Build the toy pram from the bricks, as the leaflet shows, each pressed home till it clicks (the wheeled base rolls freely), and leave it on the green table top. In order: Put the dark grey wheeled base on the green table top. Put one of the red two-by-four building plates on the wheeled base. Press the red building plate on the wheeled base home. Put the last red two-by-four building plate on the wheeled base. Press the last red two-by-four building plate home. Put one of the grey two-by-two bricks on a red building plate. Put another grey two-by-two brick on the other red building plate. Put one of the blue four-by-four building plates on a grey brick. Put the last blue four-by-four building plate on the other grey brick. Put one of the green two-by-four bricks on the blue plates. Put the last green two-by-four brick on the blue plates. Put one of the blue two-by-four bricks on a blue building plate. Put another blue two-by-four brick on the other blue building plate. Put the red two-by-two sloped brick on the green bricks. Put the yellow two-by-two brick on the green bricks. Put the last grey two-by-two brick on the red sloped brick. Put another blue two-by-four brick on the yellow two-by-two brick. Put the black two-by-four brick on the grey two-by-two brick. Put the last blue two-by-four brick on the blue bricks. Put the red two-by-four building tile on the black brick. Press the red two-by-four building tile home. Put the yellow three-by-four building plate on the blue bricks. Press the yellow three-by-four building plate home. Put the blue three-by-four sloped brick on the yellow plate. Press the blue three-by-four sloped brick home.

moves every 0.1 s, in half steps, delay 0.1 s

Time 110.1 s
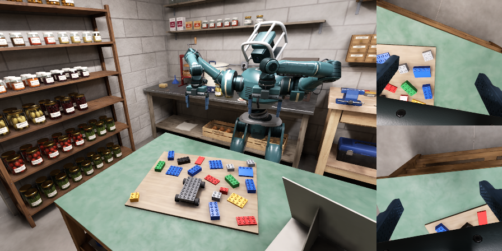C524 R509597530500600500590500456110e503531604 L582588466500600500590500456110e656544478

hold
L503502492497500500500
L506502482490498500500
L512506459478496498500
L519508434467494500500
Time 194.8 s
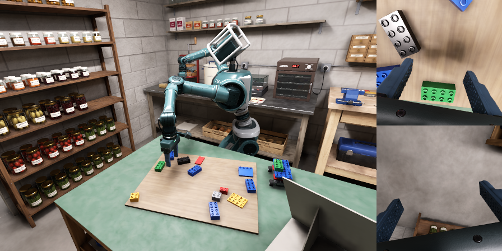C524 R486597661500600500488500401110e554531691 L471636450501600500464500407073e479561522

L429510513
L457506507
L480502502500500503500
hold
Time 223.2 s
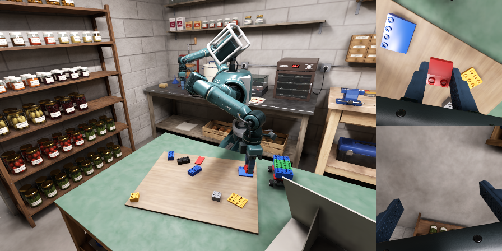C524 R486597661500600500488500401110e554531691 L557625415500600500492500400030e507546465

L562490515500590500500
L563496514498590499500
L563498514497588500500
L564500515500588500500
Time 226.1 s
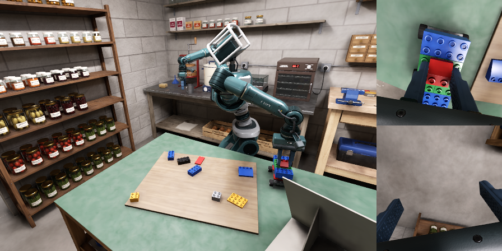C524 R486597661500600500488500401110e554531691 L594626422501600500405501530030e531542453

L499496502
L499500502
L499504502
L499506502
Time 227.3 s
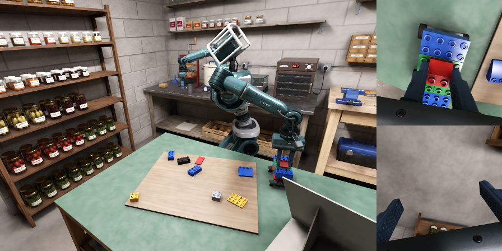C524 R486597661500600500488500401110e554531691 L594626422502600499405502530030e531542453

L499524502
hold
hold
hold
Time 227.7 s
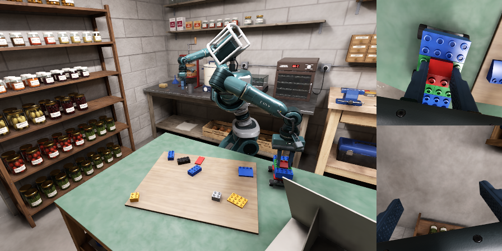C524 R486597662500600500488500401110e554531691 L594627422502600499405502530030e531542453

hold
hold
L500510500
L500502500502500501511
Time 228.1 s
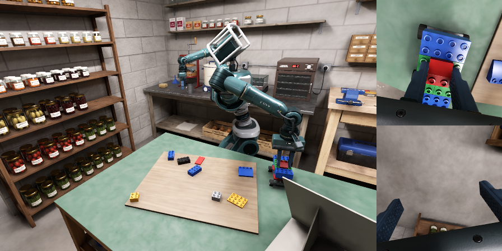C524 R486598662500600500488500401110e554531691 L594627422502600499405502530030e531542453

L500500500
hold
hold
L500496500
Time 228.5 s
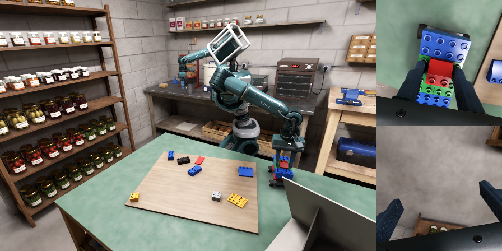C524 R486597661500600500488500401110e554531691 L594627422501600499405501530041e531542453

L500482500
L498466499500498500500
L487458497500494500500
L470458496500488500500
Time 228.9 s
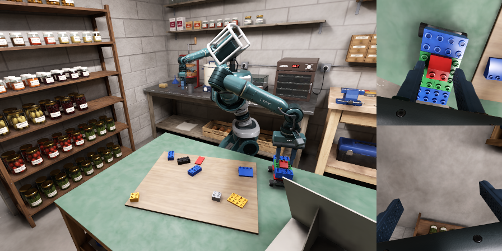C524 R486597661500600500488500401110e554531691 L594622422501600499404501529041e531541454

L439472493500478503500
L410490488499468507500
L386500487503460510500
L373502484503454510500
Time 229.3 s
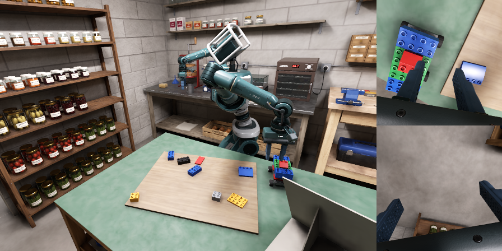C524 R486597661500600500488500401110e554531691 L579618420498600499401498511041e523538459

L366508483504452511500
L366512483504450511500
L366516483504450511500
L366520483504450511500
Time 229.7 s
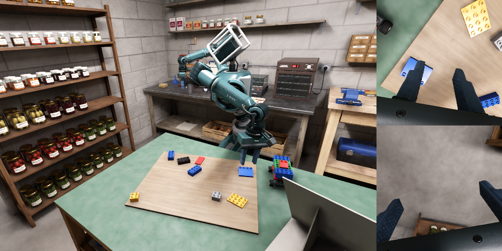C524 R486597661500600500488500401110e554531691 L551620417491600499403491477041e511538468

L366522483506452512500
L366520483507452513500
L367520482509452512500
L367520482509452512500
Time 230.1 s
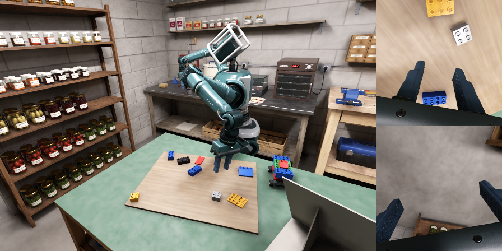C524 R486597661500600500488500401110e554531691 L523624413483599498418485445041e501541475

L366520483510452510500
L366520483511452511500
L367520482511452511500
L367520482511452511500
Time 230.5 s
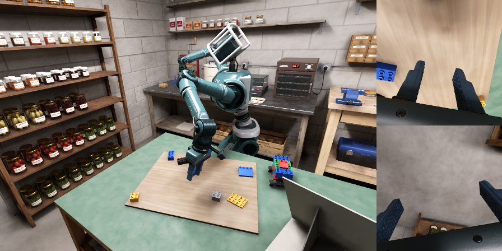C524 R486597661500600500488500401110e554531691 L495629410476597498443484420041e495547479

L367520482513452513500
L367520482513452513500
L368518480514452514500
L369518479514454514500
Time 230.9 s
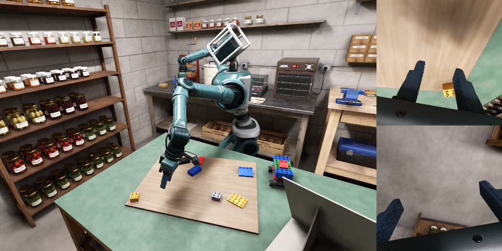C524 R486597661500600500488500401110e554531691 L467633406468595498474489404041e491556478

L381516480514458511500
L394516483513462510500
L424510486509472507500
L455506490505482507500
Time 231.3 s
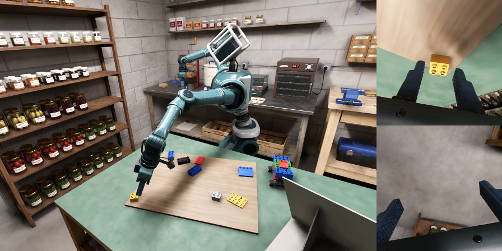C524 R486597661500600500488500401110e554531691 L443637403461592497503498400041e492568473

L481500492
hold
hold
L501500498500500500500
hold
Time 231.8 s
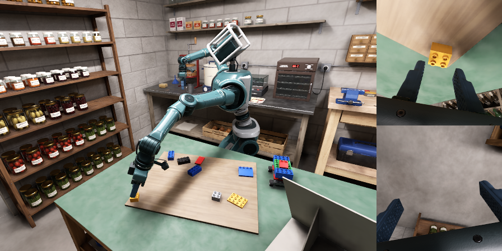C524 R486597661500600500488500401110e554531691 L439637402460591496508500400041e494572470

hold
L497508500
L493516502
L493526502
L497532500
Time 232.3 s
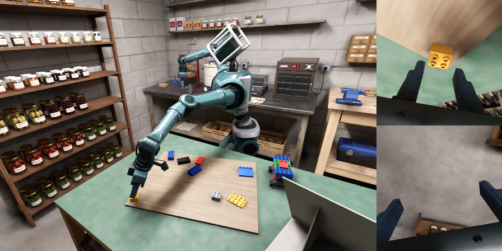C524 R486597661500600500488500401110e554531691 L438639402460591497508500400041e494574470

L500528500
L500520500500498500479
L500510500
hold
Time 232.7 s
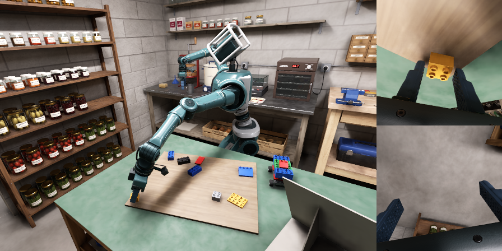C524 R486597661500600500488500401110e554531691 L438645402460591496509500400040e494577469

hold
L500496500500500500490
L500482500500500500490
L503466500
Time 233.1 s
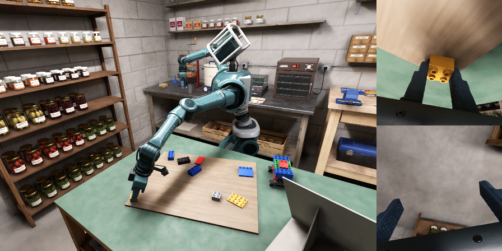C524 R486597661500600500488500401110e554531691 L438645402460591496509500400030e494577469

L513454503500498500500
L528452507500494500500
L555462510500488500500
L584476516500482500500
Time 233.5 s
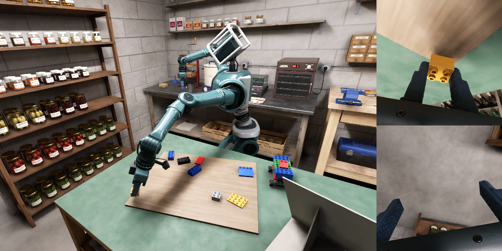C524 R486597661500600500488500401110e554531691 L440636403460591495511500401030e492569473

L609482520501476498500
L625482522501474498500
L631480521501472498500
L632482523501472498500
